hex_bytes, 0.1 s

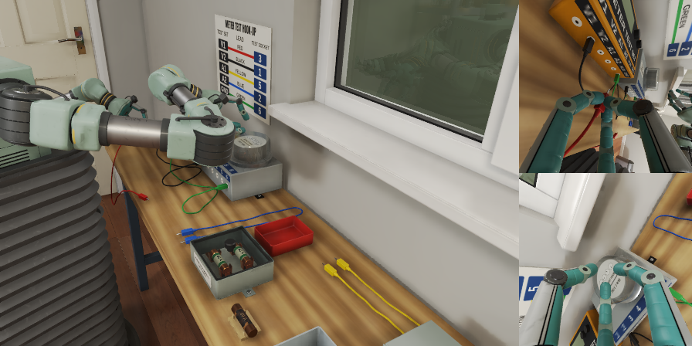R -53 407 1122, 77 57 30, -53 82 -21, 28, tips 0 -22 146, 19 11 147, -19 11 147. L -408 533 1429, 83 52 -22, 56 -80 21, 4, tips 0 5 143, 13 -4 145, -11 -4 145. Base. Camera 1397, 0 45 89, 100 0 0

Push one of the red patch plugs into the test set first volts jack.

800800800800800800CDC8008008008008008008008008008AE80980F7AE891761FFF80080D80D800800800800800800800800800
